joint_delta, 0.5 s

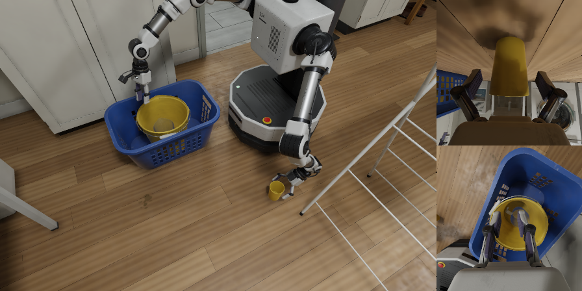R joints 116 -15 59 19 -43 152, 733 -66 473, 22 17 -96, 49 -87 -4, 31. L joints 52 34 91 -39 85 -6, 272 451 67, 71 -9 -70, 13 99 0, 96. Torso joints 185. Camera 825 841 1254, -28 -53 -80, -89 46 0

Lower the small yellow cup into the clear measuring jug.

L494474455525465527500
